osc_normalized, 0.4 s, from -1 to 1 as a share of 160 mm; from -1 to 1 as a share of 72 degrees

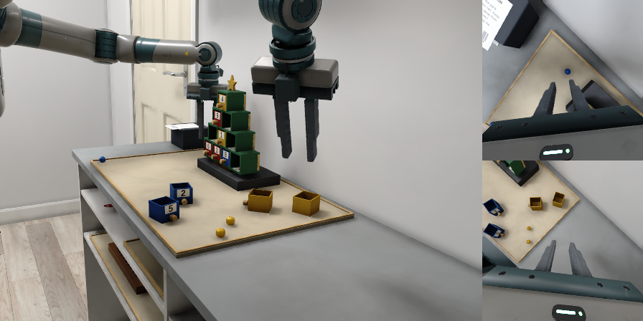R 563 -438 207, 31 22 -93, 58 -82 0, 34. L 718 235 87, 2 3 -100, 75 -66 0, 34. Base. Camera 85 -1043 395, 49 83 -26, 86 -50 3

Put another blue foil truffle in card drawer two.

[0.000, 0.000, 0.000, 0.000, 0.000, 0.000, 0.47, 0.065, 0.002, -0.060, -0.012, 0.010, 0.030, 0.46, 0.000, 0.000, 0.000]
